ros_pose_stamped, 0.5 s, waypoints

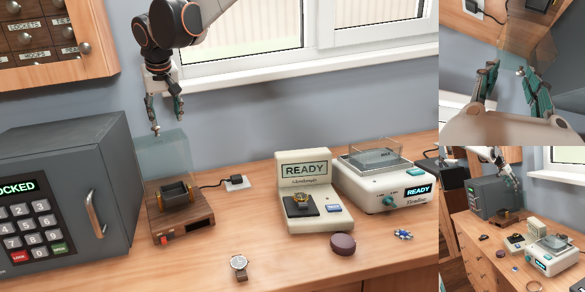R 807 489 297, 48 9 -87, -19 98 0, 60. Camera 19 419 480, 93 -9 -37, -14 -98 -13
pose: {position: {x: 0.8071, y: 0.4885, z: 0.2971}, orientation: {x: -0.094, y: 0.963, z: 0.023, w: 0.253}}
gripper: {position: 0.0595}

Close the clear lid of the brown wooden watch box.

pose: {position: {x: 0.8300, y: 0.5235, z: 0.2942}, orientation: {x: -0.097, y: 0.961, z: 0.026, w: 0.257}}
